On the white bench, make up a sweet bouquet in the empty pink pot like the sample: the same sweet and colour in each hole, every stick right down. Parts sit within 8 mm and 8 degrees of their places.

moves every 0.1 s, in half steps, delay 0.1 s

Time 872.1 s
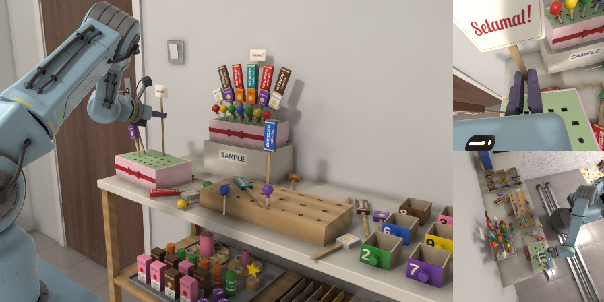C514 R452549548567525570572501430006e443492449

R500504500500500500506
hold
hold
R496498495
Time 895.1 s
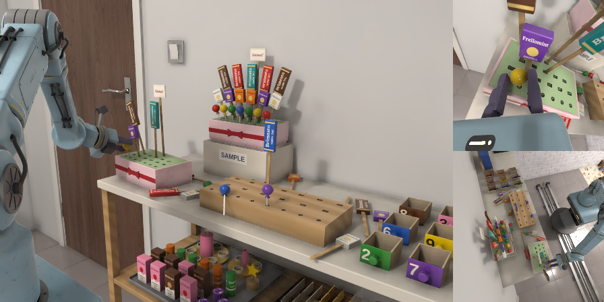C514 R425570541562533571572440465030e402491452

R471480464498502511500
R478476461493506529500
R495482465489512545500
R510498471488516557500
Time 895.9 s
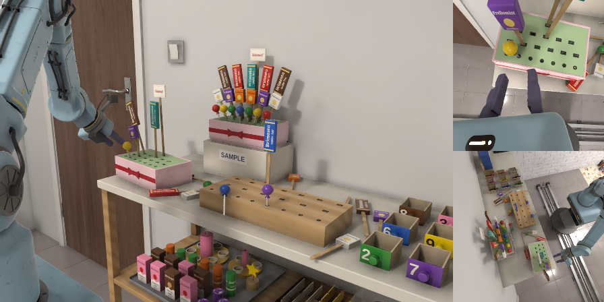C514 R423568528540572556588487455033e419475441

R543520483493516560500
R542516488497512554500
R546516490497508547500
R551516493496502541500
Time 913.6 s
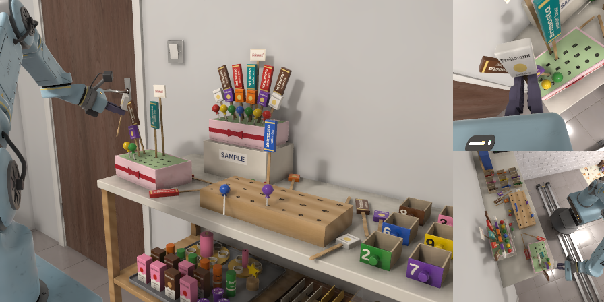C514 R420548547577541549546517413006e388493449

R483526554469462450500
R500534543470468455500
R513538531472476459500
R523542513479486471500
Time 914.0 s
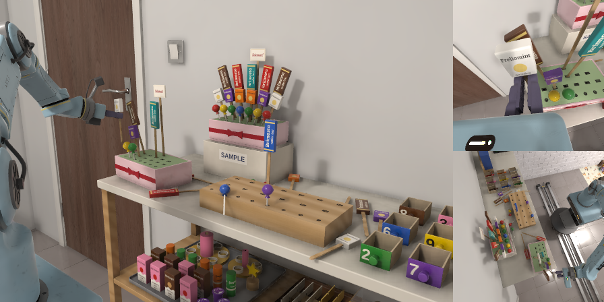C514 R417554557574527561567477429006e385504454

R525540502484494484500e510522514
R518526498490500493500e512512508
R507508497497500498500e504504505
hold
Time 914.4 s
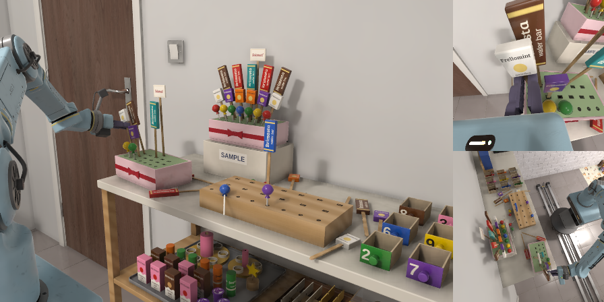C514 R422561558575525562566462435006e386507456

hold
R501504498
R501508498
R502510497
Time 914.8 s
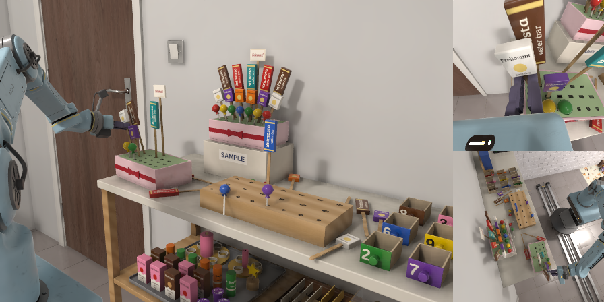C514 R422562558574525562567463435006e386507456

R504510498
R502508497
R502508497
R501506498
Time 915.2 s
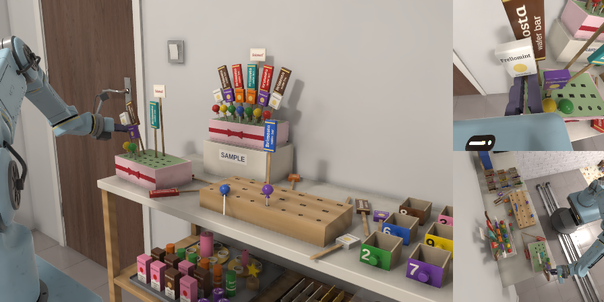C514 R422564557574525562567463435006e386508456

hold
hold
R503514495
R507530493
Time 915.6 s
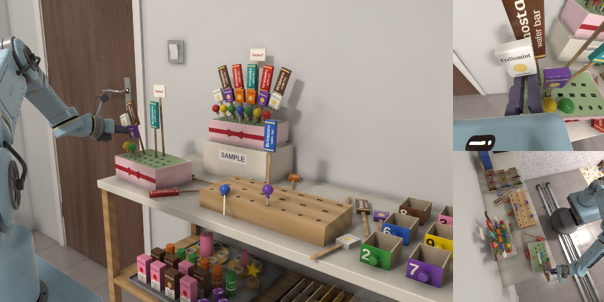C514 R422564557574525562567463435006e385508456

R508536491
R508530491
R504522493
R502512497
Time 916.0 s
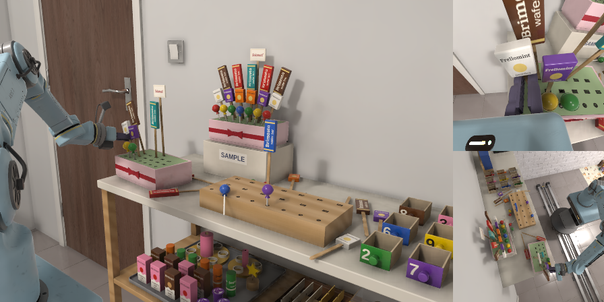C514 R424571555574525562566462435006e385511457

hold
hold
hold
R499500502500500500510
R499500502500500500506
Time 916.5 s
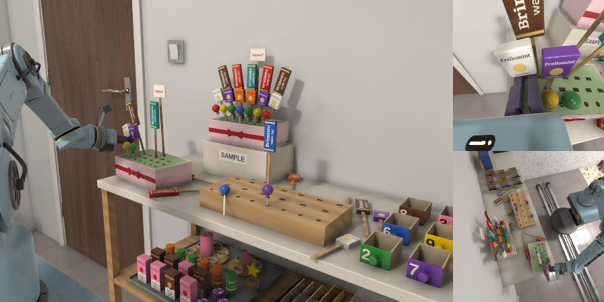C514 R424572555574525562566462435006e385511457

hold
hold
R496498495
R487494487
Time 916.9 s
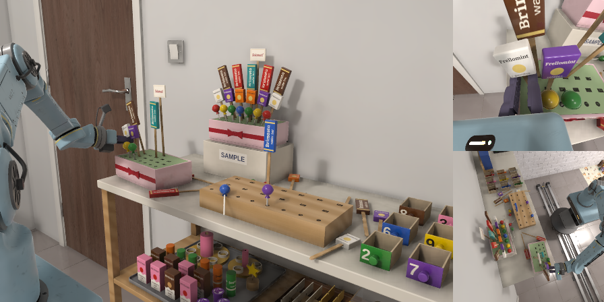C514 R424572555575525562566462435013e384511457

R476490479
R467488470
R465480462507508507500
R474468453516520518500
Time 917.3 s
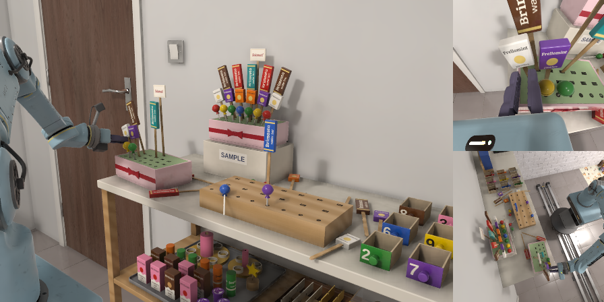C514 R419570549575525562566463435013e380505453

R493466447526532530500
R514476447531542536500
R528490449535548538526
R534496450535552538500
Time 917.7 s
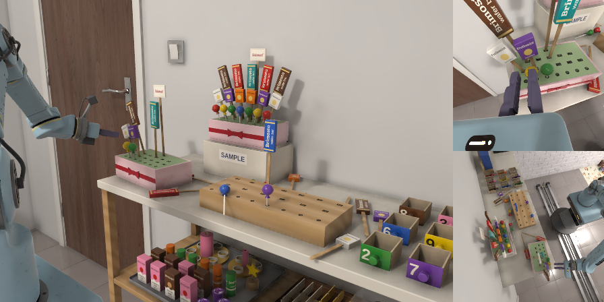C514 R418564538582531547552492415013e380497449

R540498452533552537500
R540502455534552535500
R542504456535556534500
R541506460534554532500
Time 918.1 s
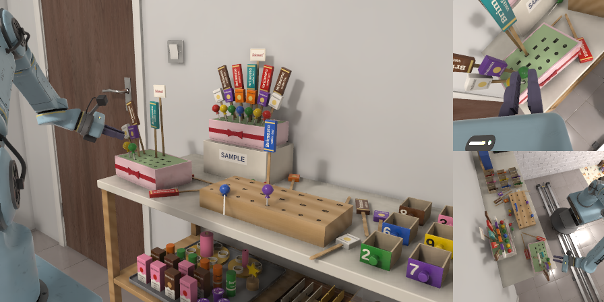C514 R426564528586545523513525404013e387493449

R543508462532556531500
R542508463530556530500e554486505
R540508466531558529500
R543508469530558527500
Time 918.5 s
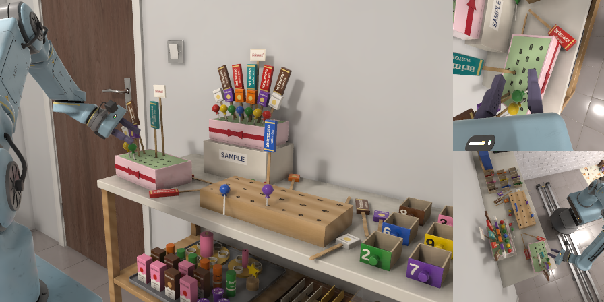C514 R435565520579562500465545418039e398490450

R541508472528558526500
R540508474528560526500
R537510477526560525500
R538510480525562524500
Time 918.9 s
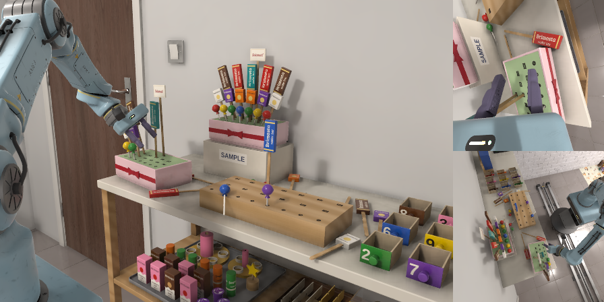C514 R444567514561578483426548453039e410488451

R538512483524562526500
R538512487522564525500
R538512490520564523500
R537514491519566522500
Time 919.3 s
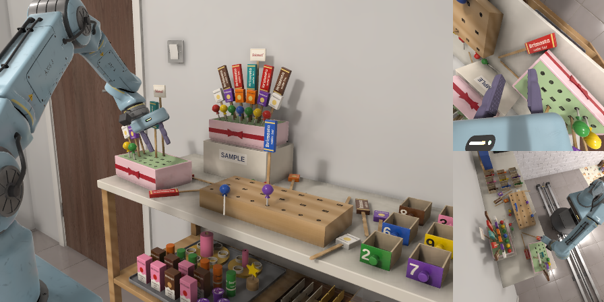C514 R452569510535590474407537502039e423488451

R535516495516566523500
R536520500514564522500
R535522505511564522500
R533522508510566524500
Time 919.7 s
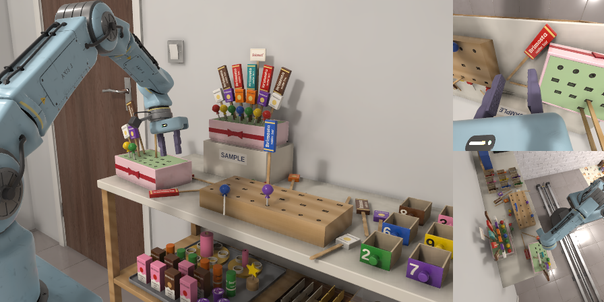C514 R460573510507597475416519551039e436492451

R534528511508566524500
R533530512504566527500
R527534514501562527500
R518538512500554524500
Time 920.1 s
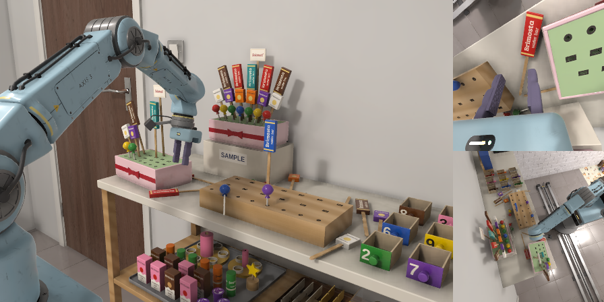C514 R467579512477596483449503586039e449501452

R506542509498542521500
R495544504497528515500
R492536502496514509500
R494518501
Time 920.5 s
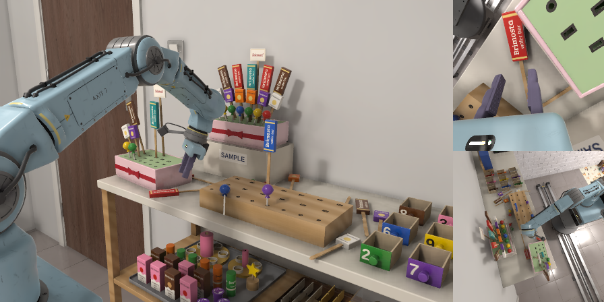C514 R467587514460591490475500597039e454508453

hold
hold
R497506498501500498500
R493512496
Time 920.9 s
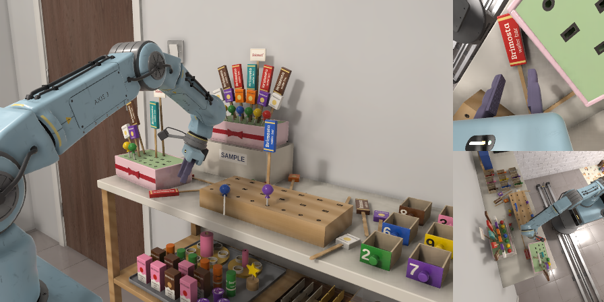C514 R467589514460591490475500597039e454508453

R487526494
R483536496
R483536496
R488526497
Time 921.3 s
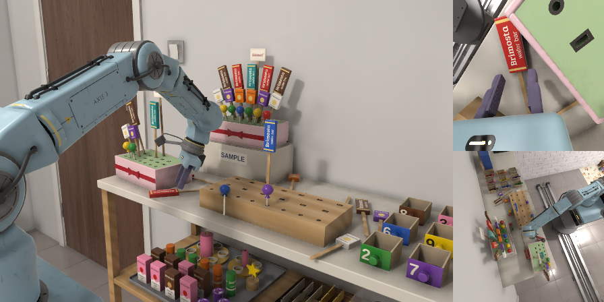C514 R463596513460591490475500597039e453509454

R494516498
R496508499
hold
hold
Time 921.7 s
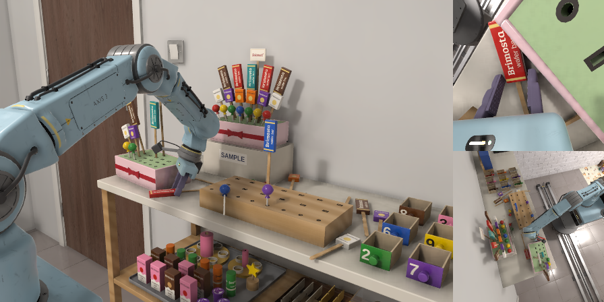C514 R462598513460591490475500597039e453510454

hold
R502500501502500501489
hold
hold
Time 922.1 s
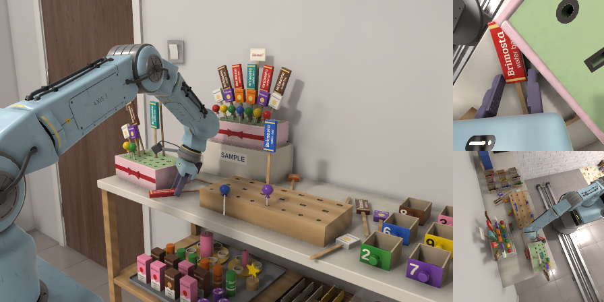C514 R463598513460591490476499597032e453510454

hold
hold
R498500499500502500494
R500496500
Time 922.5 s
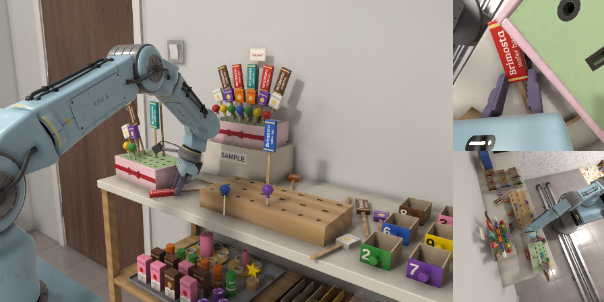C514 R463598513460591490476499597031e453509454

R499490502500500500500
R499478502
R500464500
R500454500
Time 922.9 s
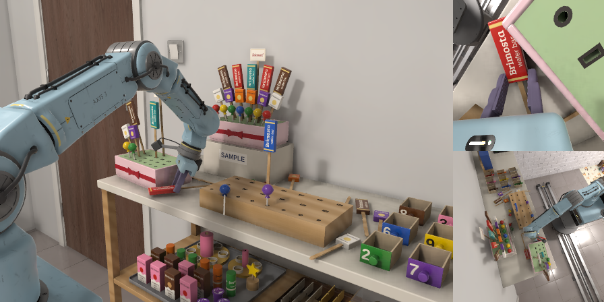C514 R463593513460591490475500597031e453507453

R500452500
R500462500
R502482501
R502496501
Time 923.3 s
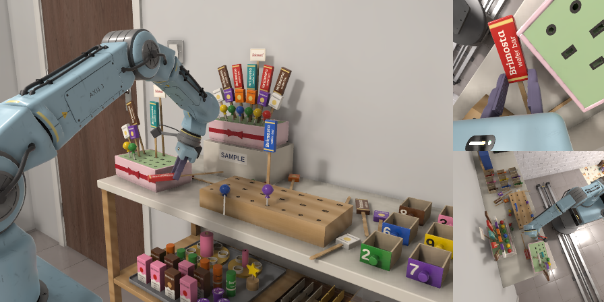C514 R463586513460591490476499597031e452502452

hold
hold
R510470500497490491500
R519440496495476479500
R517428485490460472500
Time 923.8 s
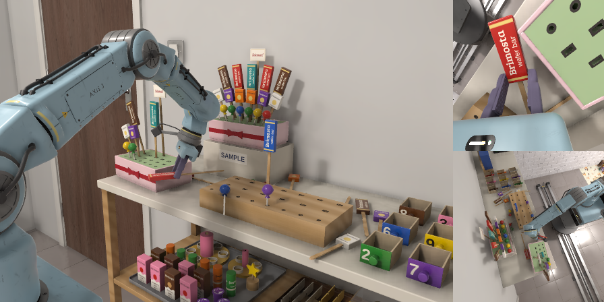C514 R464582513464593487471502596031e450500451

R509436477485448465500
R504444473478444461500
R500448471475442459500
R502456475473444462500
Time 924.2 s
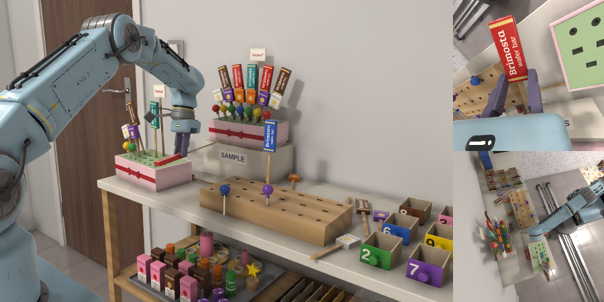C514 R466568508498595469440524577031e437493452

R502458479471446461500
R501462484468446459500
R502464489465448459500
R503466495463450458500
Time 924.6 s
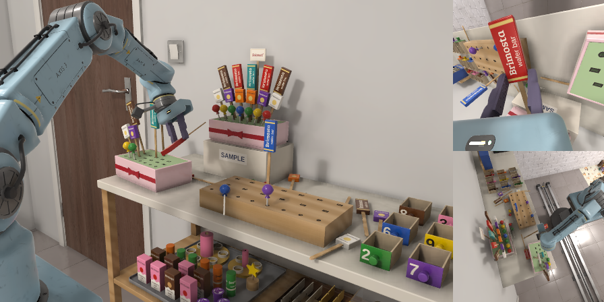C514 R467560503540581457428557540031e422491452

R503466499463452458500
R503466507460452459500
R504468512459454457500
R500468517460454456500
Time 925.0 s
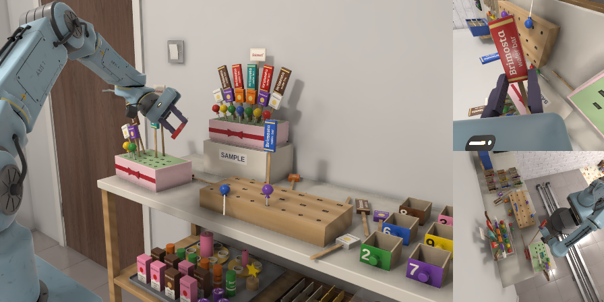C514 R468553504576551459443582496031e407493453

R498468521460456456500
R499468523459458457500
R497468529459458457500
R495470533460460456500
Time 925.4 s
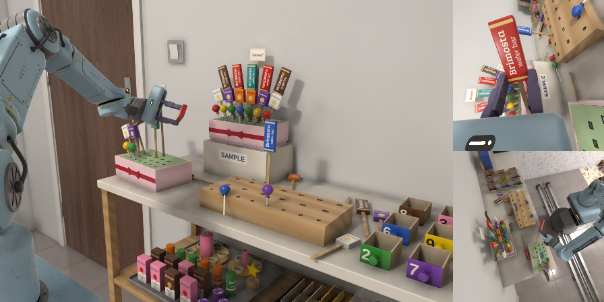C514 R468546509597513479479587456031e395497453

R492472536460460456500
R487476540457460456500
R484478542457458456500
R484486545458458459500
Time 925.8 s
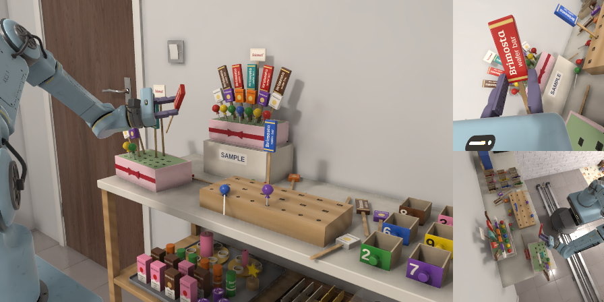C514 R466540517597479511522569431031e385502453

R481492545456458458500e473524501
R478506543460462463500
R480518540465466469500
R481534531475476480500
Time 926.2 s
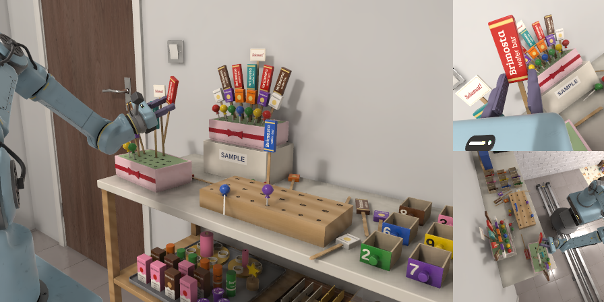C514 R462540526580462547559534427031e379509454

R488542518487484491500
R493528510495492497500
hold
R501500498500500500500
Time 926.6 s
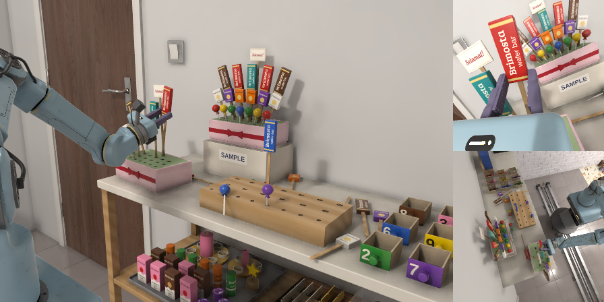C514 R460546530572462558569523431031e378513456

hold
R500500500
R500500500
R500506500
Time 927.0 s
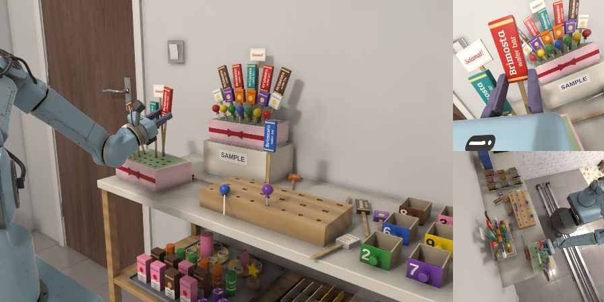C514 R460546530572462559569523431031e378513456

R500512500
R499514502
R498518503
R497526505
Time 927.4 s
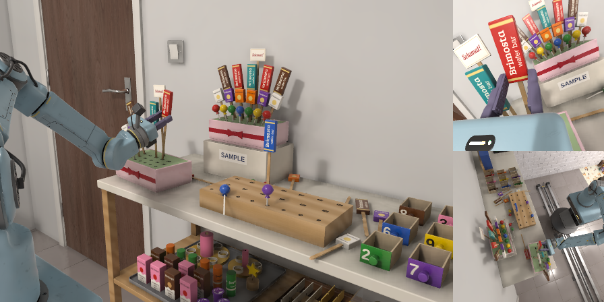C514 R460549530572462558569523431031e378516456

R495534504
R495536504
R495534504
R495522504
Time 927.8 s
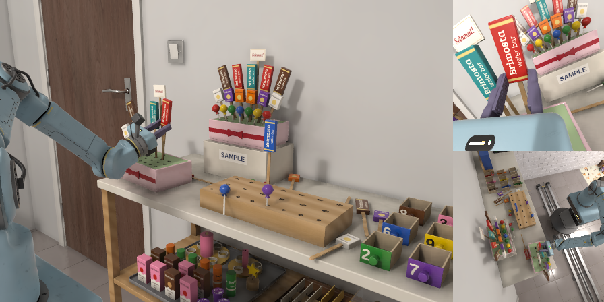C514 R459557531572462558568523431031e378522458

R496512502
hold
hold
hold
R500500500500500500510
